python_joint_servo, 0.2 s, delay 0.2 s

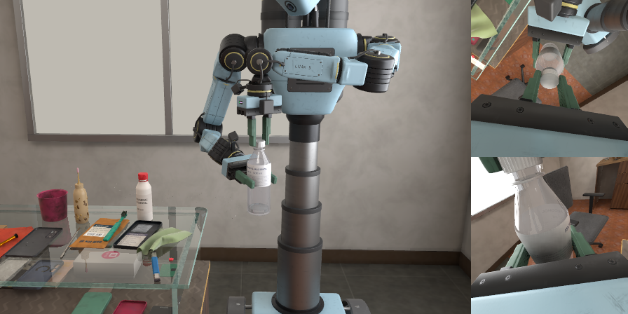R joints -27 19 -6 125 -115 25 -51, 363 -152 121, 81 56 -19, 57 -82 -1, 63. L joints 82 -14 -84 78 80 -97 123, 351 -161 230, 1 1 -100, -53 85 0, 31. Torso joints 392. Camera 1553 -185 493, -97 -3 -25, -3 100 0
right.servo_j([-0.480, 0.329, -0.099, 2.183, -2.013, 0.437, -0.893])
right.gripper.move(0.063)
left.servo_j([1.433, -0.240, -1.463, 1.359, 1.401, -1.689, 2.138])
left.gripper.move(0.031)
torso.move(0.392)

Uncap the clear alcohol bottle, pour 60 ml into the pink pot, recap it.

right.servo_j([-0.479, 0.327, -0.096, 2.188, -2.019, 0.445, -0.884])
right.gripper.move(0.058)
left.servo_j([1.459, -0.241, -1.495, 1.354, 1.437, -1.666, 1.312])
left.gripper.move(0.025)
